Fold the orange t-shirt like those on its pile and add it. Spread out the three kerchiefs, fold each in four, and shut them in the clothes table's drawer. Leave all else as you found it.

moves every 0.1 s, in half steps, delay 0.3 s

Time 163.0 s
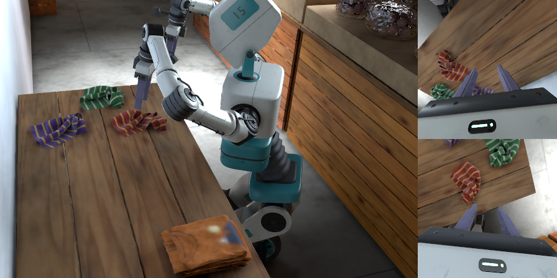C532 R464702715482598503513499599060e514663768 L452702621482598502488500401060e496664554

B507500567
B507500562
B507500558
B506500553
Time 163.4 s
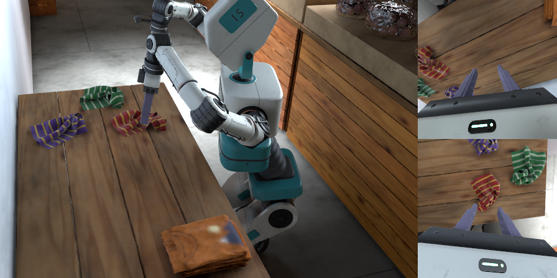C532 R450702692482598499490499600060e488663755 L459702597482598498510500401060e516664542

B505501547
B505501540
B504500534
R498500502 L498500502 B503500528
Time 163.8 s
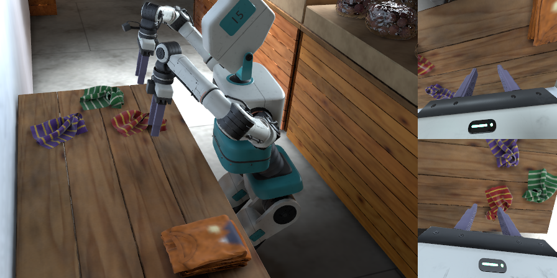C532 R443702674482598496475499597060e474663744 L467702582483598496525500403060e529664538

B502500522
B502500515
R500500502 L498500500 B501500508
hold
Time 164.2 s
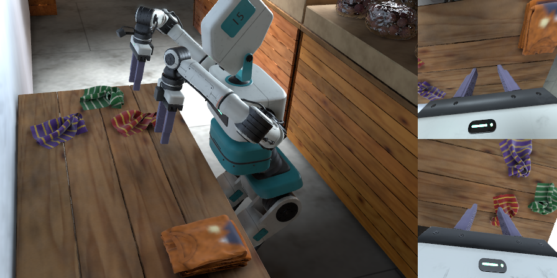C532 R440702661483598494465499594060e463663735 L474702573483598494536500407060e541664535

hold
hold
hold
L500498500
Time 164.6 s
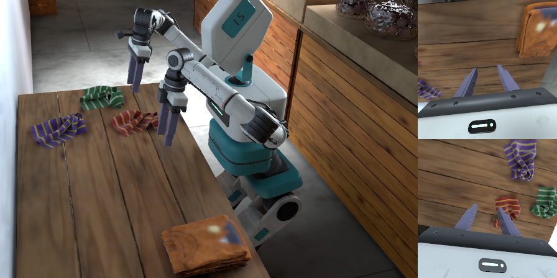C532 R440702658483598494462500593060e461663732 L476702570484598493538500408060e543664535

R500490500e500490500 L500490500e500490500
R500474500e500474500 L500474500e500474500
R500458500e500460498 L500458500e500460500
R500450500e500454498 L500450500e500456502
R500450500e502456498 L500452500e500456502
